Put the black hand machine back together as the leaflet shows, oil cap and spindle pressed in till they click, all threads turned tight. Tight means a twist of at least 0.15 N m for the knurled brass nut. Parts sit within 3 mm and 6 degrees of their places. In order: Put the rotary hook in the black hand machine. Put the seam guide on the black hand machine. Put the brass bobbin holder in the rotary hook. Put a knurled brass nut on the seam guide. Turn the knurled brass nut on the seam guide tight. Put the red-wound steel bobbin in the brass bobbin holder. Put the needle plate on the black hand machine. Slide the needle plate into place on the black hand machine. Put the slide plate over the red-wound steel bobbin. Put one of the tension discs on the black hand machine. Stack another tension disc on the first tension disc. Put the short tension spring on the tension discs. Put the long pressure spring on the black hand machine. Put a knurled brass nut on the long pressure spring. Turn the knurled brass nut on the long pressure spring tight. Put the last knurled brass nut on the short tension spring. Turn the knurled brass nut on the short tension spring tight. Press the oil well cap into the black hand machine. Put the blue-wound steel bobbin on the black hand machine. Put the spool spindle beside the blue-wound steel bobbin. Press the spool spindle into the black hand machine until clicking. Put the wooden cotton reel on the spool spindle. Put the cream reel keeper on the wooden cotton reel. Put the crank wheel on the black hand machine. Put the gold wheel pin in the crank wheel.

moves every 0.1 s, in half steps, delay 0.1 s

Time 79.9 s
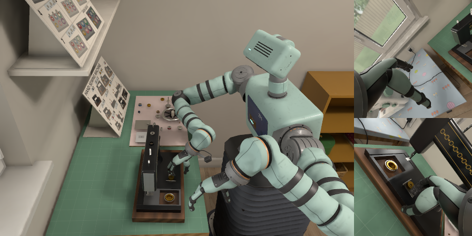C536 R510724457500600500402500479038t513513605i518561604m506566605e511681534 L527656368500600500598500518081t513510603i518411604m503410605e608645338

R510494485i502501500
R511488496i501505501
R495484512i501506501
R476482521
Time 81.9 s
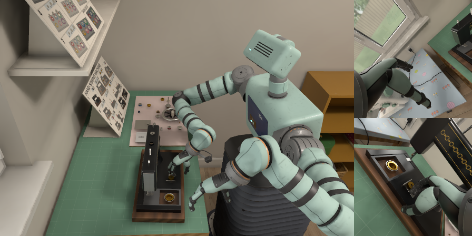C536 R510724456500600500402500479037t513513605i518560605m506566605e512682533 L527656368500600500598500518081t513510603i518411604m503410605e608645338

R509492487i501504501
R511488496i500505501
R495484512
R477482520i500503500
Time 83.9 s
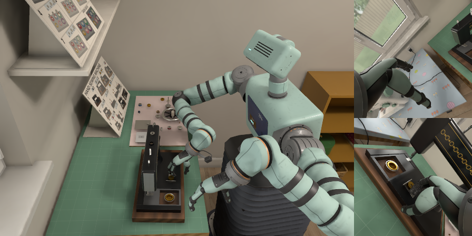C536 R510724456500600500402500479037t513513605i519560604m506566605e512682534 L527656368500600500598500518081t513510603i518411604m503410605e608645338

R509492487i501503501
R508488497i500505501
R495484512
R480482522
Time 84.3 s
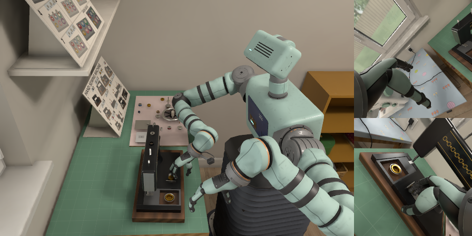C536 R511723454500600500402500479039t513513605i520563605m506565605e511682530 L527656368500600500598500518081t513510603i518411604m503410605e608644338

R486486519i500502500
R495492509
hold
hold
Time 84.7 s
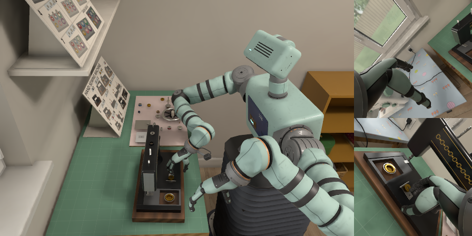C536 R508721457500600500402500479040t513513605i520566606m506566605e511680534 L527656368500600500598500518081t513510603i518411604m503410605e608644338

R481500488
R462506480
R472512486
R491514498
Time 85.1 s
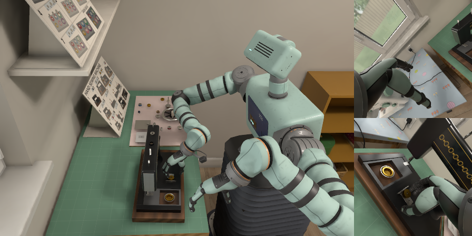C536 R503722454500600500402501479040t513513605i520566606m506566605e511680533 L527656368500600500598500518081t513510603i518411604m503410605e608644338

R507508504
R513502506
R511498512
R509498516i500497499
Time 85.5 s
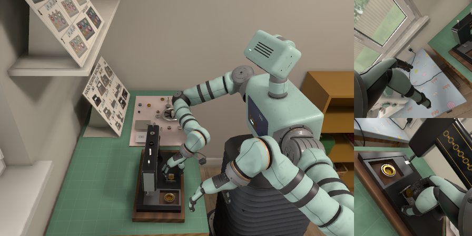C536 R504724454500600500402500479042t513513605i521569606m506566605e511682533 L527656368500600500598500518081t513510603i518411604m503410605e608644338

R512498519i499495499
R517498517i499493499
R522498511i499491500
R524496503i499489500
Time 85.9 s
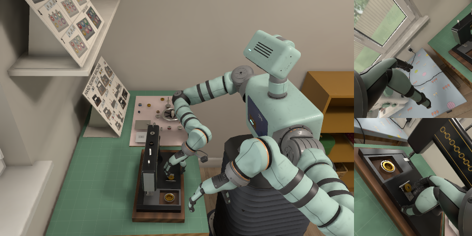C536 R506724457500600500402500479043t513513605i520572605m506566605e512682535 L527656368500600500598500518081t513510603i518411604m503410605e608644338

R524496494i500488500
R520496486
R517496481
R509496481
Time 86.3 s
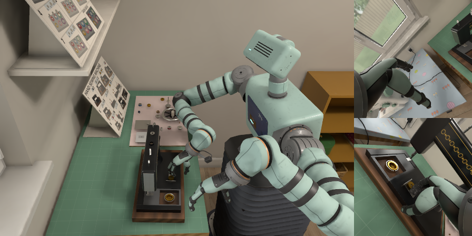C536 R510724456500600500402500479037t513513605i519561605m506566605e512683534 L527656368500600500598500518081t513510603i518411604m503410605e608645338

R509494490i501504500
R511488496i501505500
R496484510
R477482520i500503500
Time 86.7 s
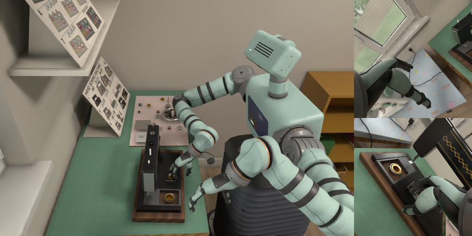C536 R511723454500600500402500479039t513513605i520564605m506565605e512683530 L527656368500600500598500518081t513510603i518411604m503410605e608644338

R461488505
R457500486
R471510488
R491514498
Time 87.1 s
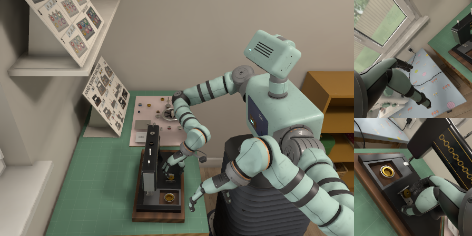C536 R503722454500600500402501479040t513513605i520566605m506566605e511681532 L527656368500600500598500518081t513510603i518411604m503410605e608644338

R507508504
R515502508
R512500513
R509498516i500497500
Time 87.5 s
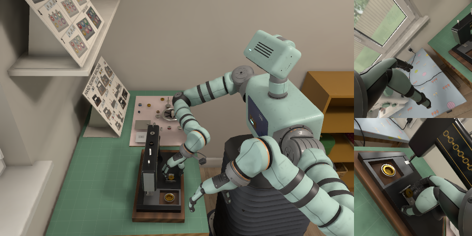C536 R504724454500600500402500479042t513513605i520569605m506566605e512683533 L527656368500600500598500518081t513510603i518411604m503410605e608644338

R512498519i499494500
R517498517i499493500
R520498510i499491500
R524498503i500490500
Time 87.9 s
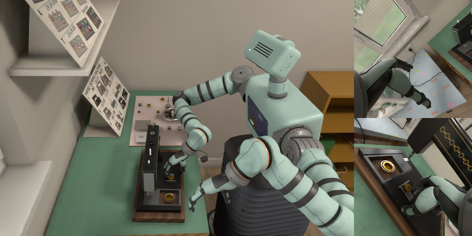C536 R506724458500600500402500479043t513513605i520571605m506566605e512683536 L527656368500600500598500518081t513510603i518411604m503410605e608644338

R524498494i500490500
R522498487i501491499e499498480
R517498481i502493499
R510496480
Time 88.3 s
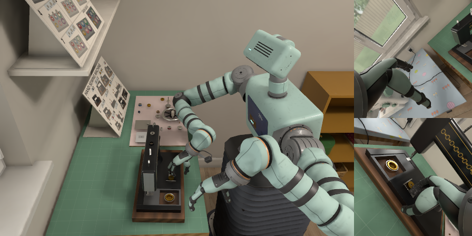C536 R510724456500600500402500479037t513513605i519560605m506566605e512684534 L527656368500600500598500518081t513510603i518411604m503410605e608645338

R511492488i501503500
R510488498i501505501
R495484512i501505501
R477482520
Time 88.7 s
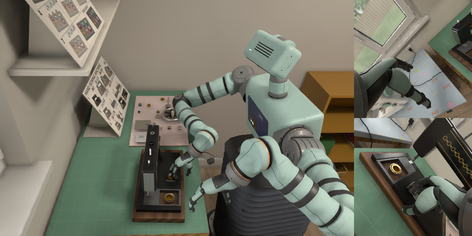C536 R511723454500600500402500479038t513513605i520563605m506565605e512683530 L527656368500600500598500518081t513510603i518411604m503410605e608644338

R461490505i500502500
R457500486
R472508486
R493514496
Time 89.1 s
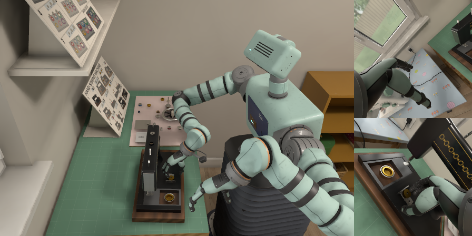C536 R503722454500600500402501479040t513513605i520566605m506566605e511681533 L527656368500600500598500518081t513510603i518411604m503410605e608644338

R507510504
R515502508
R512498513
R508498518i499497500
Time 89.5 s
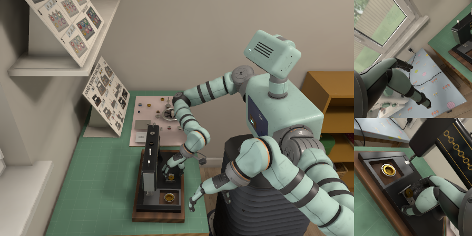C536 R504724454500600500402500479042t513513605i521570606m506566605e512683533 L527656368500600500598500518081t513510603i518411604m503410605e608644338

R512498519i499494500
R518498516i499493499
R520498510i499491499
R524498503i499490499
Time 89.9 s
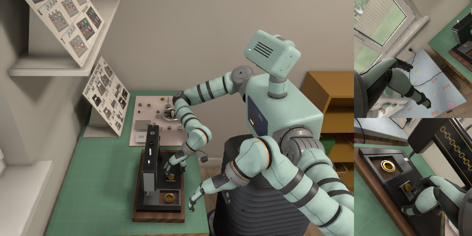C536 R506724457500600500402500479043t513513605i520571605m506566605e512683536 L527656368500600500598500518081t513510603i518411604m503410605e608644338

R524496494i500490499
R522496487i501491499
R516496482i502494500
R509498481i502499501
